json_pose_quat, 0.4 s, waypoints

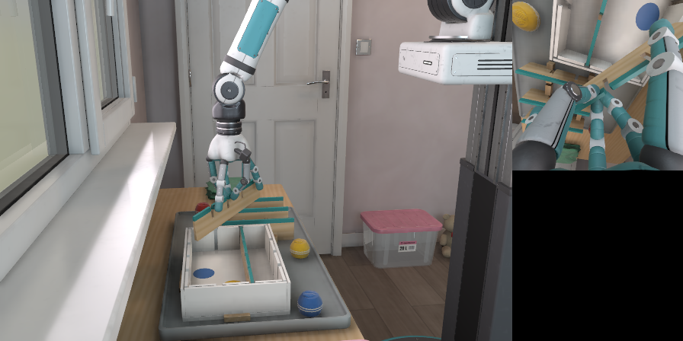R 599 89 890, 1 0 -100, 88 -48 0, 1, tips 0 -9 146, 94 -30 143, 5 6 148, -6 7 147, -90 -29 145. Base. Camera 512 1178 1256, 2 -96 -27, -100 -2 -1
{"arm": {"position": [0.599, 0.089, 0.890], "rotation": [0.000, -0.861, -0.508, -0.003], "gripper": 0.001, "thumb": [0.000, -0.009, 0.146], "index": [0.094, -0.030, 0.143], "middle": [0.005, 0.006, 0.148], "ring": [-0.006, 0.007, 0.147], "little": [-0.090, -0.029, 0.145]}, "base": [0.000, 0.000, 0.000]}

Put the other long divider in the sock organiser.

{"arm": {"position": [0.607, 0.150, 0.890], "rotation": [0.003, -0.771, -0.636, -0.003], "gripper": 0.024, "thumb": [0.000, 0.020, 0.124], "index": [0.095, -0.030, 0.143], "middle": [-0.013, -0.019, 0.125], "ring": [0.010, -0.013, 0.128]}, "base": [-0.001, 0.000, 0.001]}
